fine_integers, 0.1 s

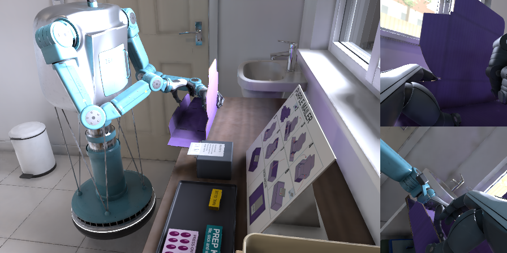R 427 115 72, 24 38 -89, 49 74 45, 51, tips 16 14 125, 21 79 126, 4 79 126. L 540 144 26, 23 -86 -46, -91 -2 -42, 48, tips 18 -20 124, 21 -84 125, 4 -81 125. Base. Camera 870 -1091 586, -30 84 -46, 95 32 -4
42750,11534,7162,8460,28162,6737,5066,1563,1371,12467,2085,7937,12564,432,7937,12552,53950,14372,2588,14800,-18680,13274,4762,1797,-1960,12416,2077,-8377,12535,427,-8067,12476,0,0,0

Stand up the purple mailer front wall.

45562,11917,6456,8544,28099,6553,3507,1162,2268,12360,2081,7957,12565,436,7942,12548,53791,14215,2150,14794,-18694,13202,5324,1468,-1262,12478,2110,-8082,12542,429,-8079,12481,7,-6,0
